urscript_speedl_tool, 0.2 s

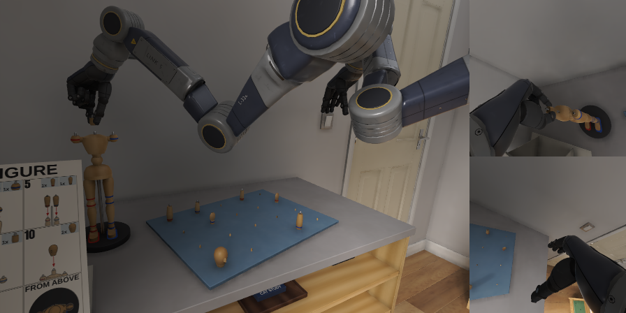R 323 25 835, 0 100 0, -19 0 98, 96, tips 15 -12 123, 21 106 124, 4 106 125, -13 107 122, -28 104 102. L -351 64 641, -10 99 -9, 85 4 -53, 3, tips 16 -34 124, 16 -59 126, 7 -44 67, -10 -41 60, -22 -40 54. Base. Camera 394, 1 22 97, 100 -4 0

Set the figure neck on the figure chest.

speedl(in_tool([0.000, 0.000, 0.000, 0.00, 0.00, 0.00]), a=5) # right
rq_move(0) # right
set_thumb([0.000, 0.000, 0.000]) # right
set_index([0.000, 0.000, 0.000]) # right
set_middle([0.000, 0.000, 0.000]) # right
set_ring([0.000, 0.000, 0.000]) # right
set_little([0.000, 0.000, 0.000]) # right
speedl(in_tool([0.000, 0.000, 0.000, 0.00, 0.00, 0.02]), a=5) # left
rq_move(255) # left
set_thumb([0.000, 0.000, 0.000]) # left
set_index([0.000, 0.001, -0.005]) # left
set_middle([0.000, -0.001, -0.009]) # left
set_ring([0.000, -0.002, -0.007]) # left
set_little([0.001, -0.003, -0.007]) # left
set_base([0.000, 0.000, 0.00])
